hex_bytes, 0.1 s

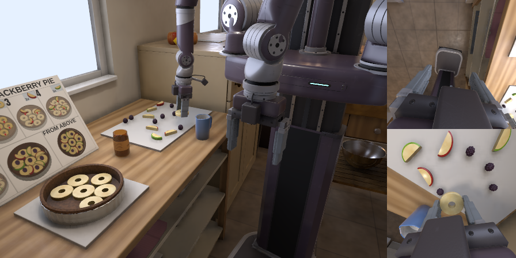R -47 421 1096, -7 100 2, -32 -4 95, 54. L 132 289 522, 0 100 0, -81 0 59, 94. Base. Camera 502, 0 42 91, 100 0 0

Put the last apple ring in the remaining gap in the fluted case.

8CE7267FA7F47E67A376A800800800800800800000800800800
